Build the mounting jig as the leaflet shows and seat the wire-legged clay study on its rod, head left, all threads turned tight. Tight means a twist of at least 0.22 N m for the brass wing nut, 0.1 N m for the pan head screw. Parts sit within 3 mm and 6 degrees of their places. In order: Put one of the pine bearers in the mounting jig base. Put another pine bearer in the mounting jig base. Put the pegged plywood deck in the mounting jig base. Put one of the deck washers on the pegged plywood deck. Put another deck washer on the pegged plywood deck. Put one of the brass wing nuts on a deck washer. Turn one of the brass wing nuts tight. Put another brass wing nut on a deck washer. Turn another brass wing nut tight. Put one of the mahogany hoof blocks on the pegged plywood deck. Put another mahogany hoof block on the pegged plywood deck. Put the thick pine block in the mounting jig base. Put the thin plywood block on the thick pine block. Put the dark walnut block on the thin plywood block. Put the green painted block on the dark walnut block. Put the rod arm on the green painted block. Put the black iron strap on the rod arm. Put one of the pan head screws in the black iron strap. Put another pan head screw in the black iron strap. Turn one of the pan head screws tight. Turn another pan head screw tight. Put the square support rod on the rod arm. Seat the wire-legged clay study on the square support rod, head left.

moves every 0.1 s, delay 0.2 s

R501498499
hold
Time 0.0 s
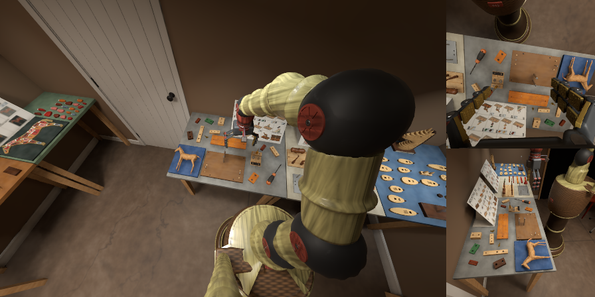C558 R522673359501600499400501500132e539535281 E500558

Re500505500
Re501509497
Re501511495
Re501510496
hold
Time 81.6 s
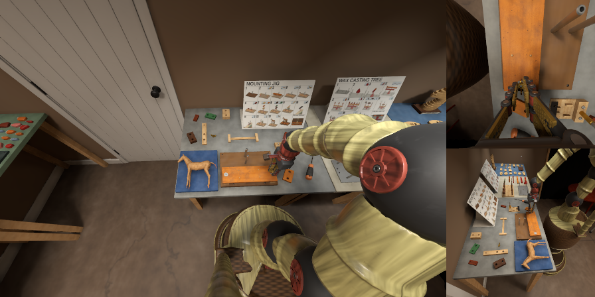C558 R565682324500600498515501599012e549533260 E500558

R501500500501545499500
R501500500501545500500
R501500500501545500500
R502500500501545500500
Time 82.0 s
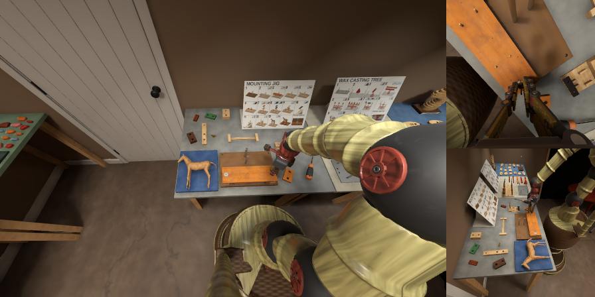C558 R565682324501600499566501575012e549533260 E500558

R502500500501545500500
R502500500501545499500
R502500500501535499500
R502500500500518500500
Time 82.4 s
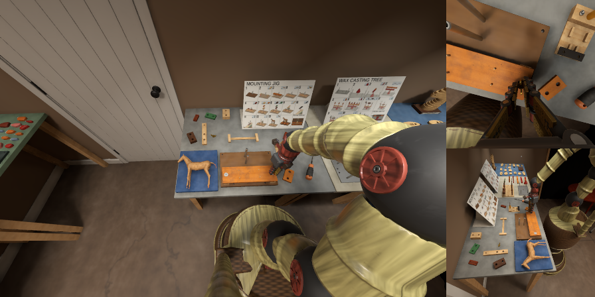C558 R565682324500600499598500520012e550533260 E500558

R502500500500505500500
hold
hold
R501499499500500500500
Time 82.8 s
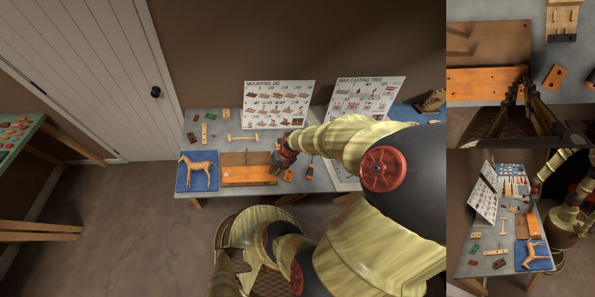C558 R565682325500600498600500504012e550533260 E500558

hold
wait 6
R501499499500498500534
R501500499501495500500
R501500499501490500500
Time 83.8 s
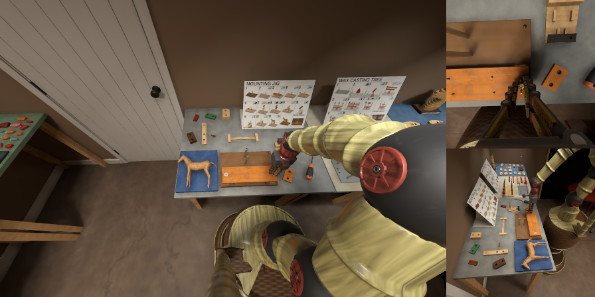C558 R565682324500600498600500504012e549533259 E500558

R501500499500486500500
R501500500500480500500
R501499500500473500500
R501498499500460500500
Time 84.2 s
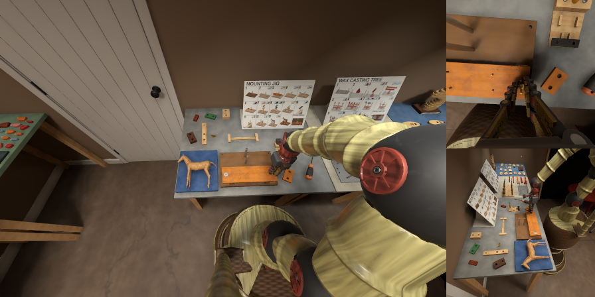C558 R565683324500600499597500524025e549533260 E500558

R500498498500449500500
R500498499500444500500
R500499499500443500500
R501499499499442500500
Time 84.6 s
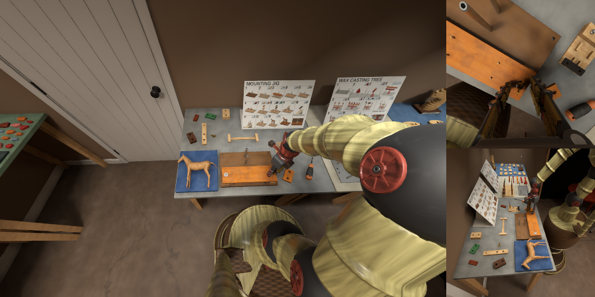C558 R565683324501600499561500579046e549533259 E500558

R501499499499442500500
R501498499500443500500
R500498499500443500500
R500498499500443500500
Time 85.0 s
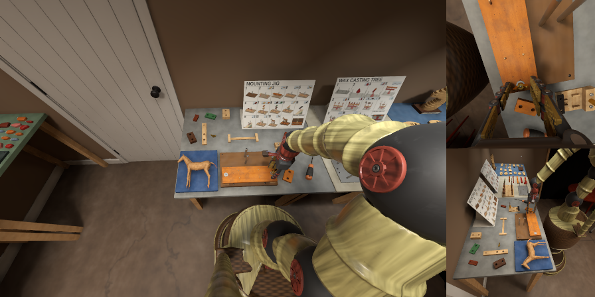C558 R565683324501600499493501600046e549533259 E500558

R501499499499442500500
R501499499499442500500
R501499499500443500500
R500499499500443500500
